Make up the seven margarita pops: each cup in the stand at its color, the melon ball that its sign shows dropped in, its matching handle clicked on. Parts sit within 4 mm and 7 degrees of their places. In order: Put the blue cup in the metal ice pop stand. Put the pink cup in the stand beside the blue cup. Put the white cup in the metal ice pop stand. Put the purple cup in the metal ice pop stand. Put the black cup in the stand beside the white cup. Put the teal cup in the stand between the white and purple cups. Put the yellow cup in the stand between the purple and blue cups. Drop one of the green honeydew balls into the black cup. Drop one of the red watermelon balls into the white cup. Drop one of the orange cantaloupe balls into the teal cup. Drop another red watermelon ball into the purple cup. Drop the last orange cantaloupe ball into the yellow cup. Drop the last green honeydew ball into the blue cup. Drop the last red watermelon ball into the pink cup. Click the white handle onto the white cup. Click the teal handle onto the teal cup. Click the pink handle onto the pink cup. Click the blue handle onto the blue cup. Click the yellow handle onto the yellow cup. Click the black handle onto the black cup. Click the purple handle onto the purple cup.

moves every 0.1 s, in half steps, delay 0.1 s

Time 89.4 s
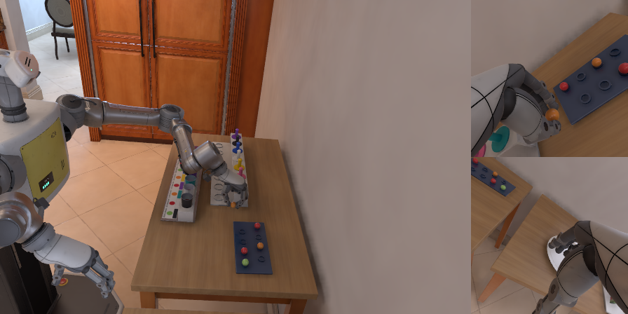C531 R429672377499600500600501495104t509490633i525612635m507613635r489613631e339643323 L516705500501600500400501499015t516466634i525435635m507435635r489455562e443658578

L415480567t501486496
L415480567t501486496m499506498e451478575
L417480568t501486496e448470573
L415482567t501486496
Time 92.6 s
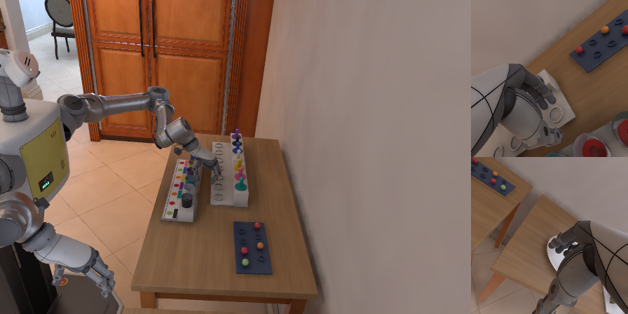C531 R429672377499600500600501495104t509490633i525612635m507613635r489613631e339643323 L491698523499600500400499499041t514478634i526421635m507421635r489456571e426651604

L582520449e550522433
L582522449e551514426
L582522449
L585522448
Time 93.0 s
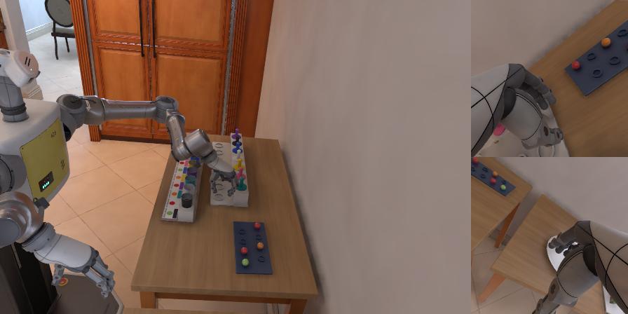C531 R429672377499600500600501495104t509490633i525612635m507613635r489613631e339643323 L507702513499600501400499499041t514478634i526421635m507421635r489456571e437655589

L584522450
L584522450
L581520451
L575518455
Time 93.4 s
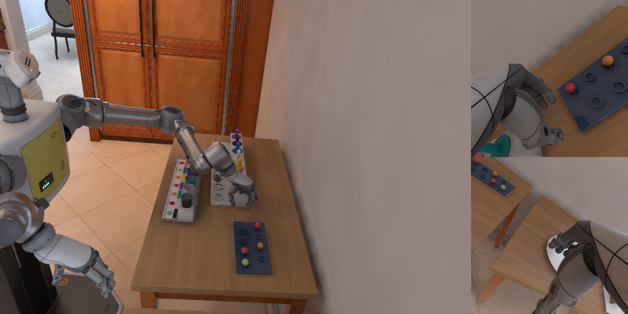C531 R429672377499600500600501495104t509490633i525612635m507613635r489613631e339643323 L528708500498600500400498499041t514478634i526421635m507421635r489456571e446659571

L566518461e521502415
L545520474
L523520488
L507516499
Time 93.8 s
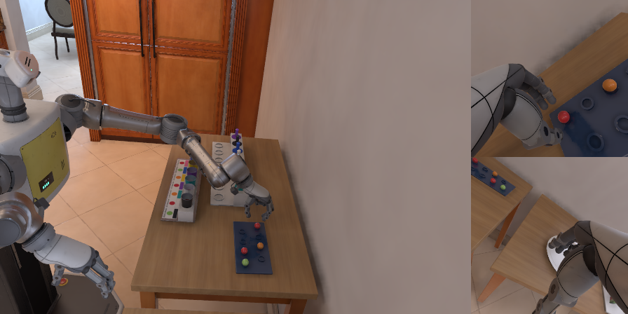C531 R429672377499600500600501495104t509490633i525612635m507613635r489613631e339643323 L542713492499600501400499499041t514478634i526421635m507421635r489456571e451659553

L501506503
hold
hold
L497512501t500497500i500502500m500502500
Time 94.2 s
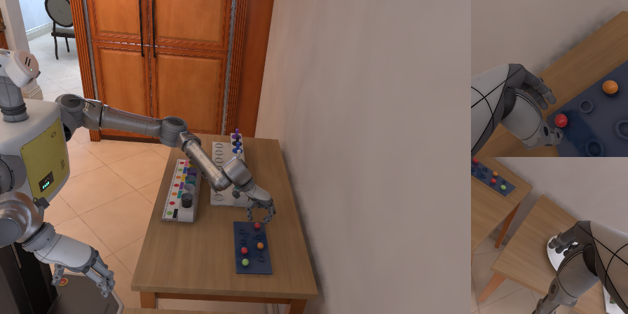C531 R429672377499600500600501495104t509490633i525612635m507613635r489613631e339643323 L543715491500600500400500499041t514478634i526421635m507421635r489456571e451661552

L499528502t501494500i500505500m500505500
L499534502t501494500i500505500m500505500
L498530504t501495500i500505500m500505500
L497518503t501495500i500505500m500505500
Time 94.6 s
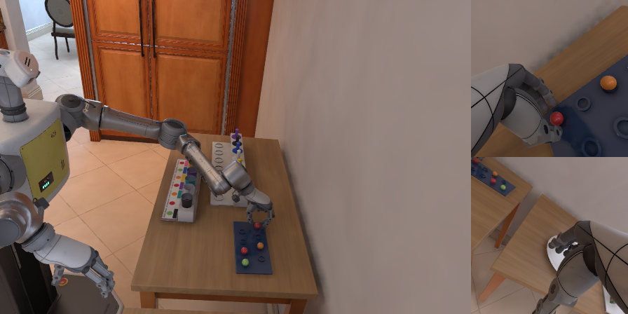C531 R429672377499600500600501495104t509490633i525612635m507613635r489613631e339643323 L543720491500600500400500499032t515473634i526425635m507425635r489456571e450664551

Lt501496500i500505500m500505500
Lt501496500i500505500m500505500
Lt501496500i500505500m500505500
Lt501495500i500505500m500505500
